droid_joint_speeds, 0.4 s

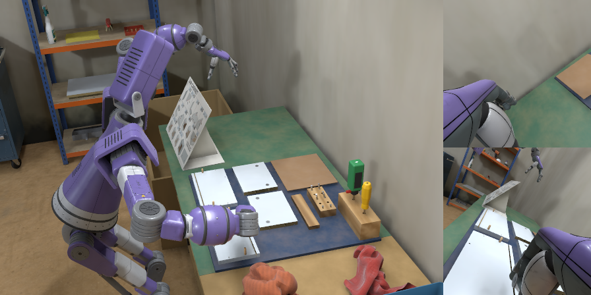R joints 51 86 -36 93 145 -69 -86, 403 -342 928, 0 34 -94, 28 90 33, 0, tips 21 44 80, 18 48 125, 6 43 75, -10 40 66. L joints 17 120 30 97 108 -66 22, 503 364 1199, 0 0 -100, -100 1 0, 96, tips 15 12 123, 21 -106 124, 4 -106 125, -13 -107 122. Torso joints 407. Base. Camera 135 -1660 1999, 14 86 -49, 98 -20 -6

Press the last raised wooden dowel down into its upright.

[-0.05, -0.04, 0.02, -0.51, 0.06, -0.28, -0.26, 1.00, 0.000, 0.000, 0.000, 0.000, 0.000, 0.000, 0.000, 0.000, 0.000, 0.000, 0.000, 0.000, 0.00, 0.00, 0.00, 0.00, 0.00, 0.00, 0.00, 0.00, 0.000, 0.000, 0.000, 0.000, 0.000, 0.000, 0.000, 0.000, 0.000, 0.000, 0.000, 0.000, 0.000, 0.000, 0.000, 0.000]
